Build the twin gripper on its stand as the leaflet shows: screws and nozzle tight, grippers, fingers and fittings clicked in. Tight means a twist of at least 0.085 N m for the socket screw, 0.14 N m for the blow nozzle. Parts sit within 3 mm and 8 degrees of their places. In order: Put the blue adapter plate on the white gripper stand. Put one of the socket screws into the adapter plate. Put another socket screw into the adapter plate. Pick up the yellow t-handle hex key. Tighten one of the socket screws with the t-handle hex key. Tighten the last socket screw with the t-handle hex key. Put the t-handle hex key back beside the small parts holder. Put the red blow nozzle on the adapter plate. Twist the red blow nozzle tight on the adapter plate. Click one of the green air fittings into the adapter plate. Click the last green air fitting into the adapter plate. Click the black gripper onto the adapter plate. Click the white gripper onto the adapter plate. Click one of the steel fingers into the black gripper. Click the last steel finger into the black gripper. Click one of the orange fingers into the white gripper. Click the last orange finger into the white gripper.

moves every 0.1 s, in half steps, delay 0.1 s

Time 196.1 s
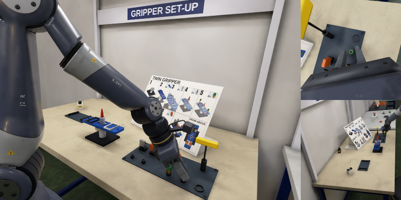C515 R532586355554584496493500400028e442478336

hold
hold
hold
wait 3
R496478501500498500500
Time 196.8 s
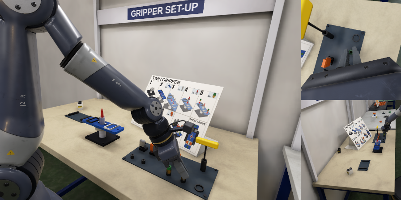C515 R532586355554584496493500400013e442478336

R490456507501496502500
R471446527499484504500
R448448549498470507500
R427458565498460509500
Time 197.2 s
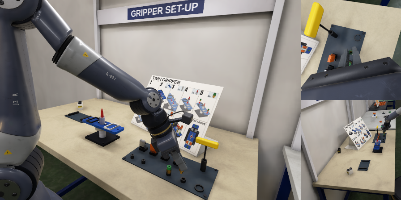C515 R527577359552585500501499400013e431476332

R418466576498456509500
R413468582500452508500
R413470580502450508500
R410470583502448506500
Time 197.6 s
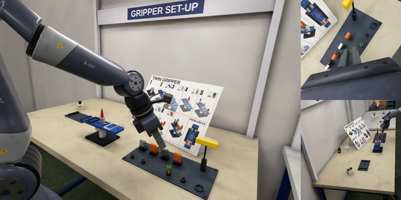C515 R512570373547588513529499404013e422476327

R411476580502450501500
R410482583504452501500
R408488583506450498500
R412498582507450496500
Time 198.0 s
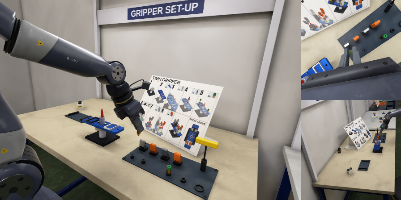C515 R493564390538588529561500421013e415477320

R418506574507454496500
R434512559507464496500
R454514543505476496500
R475510522
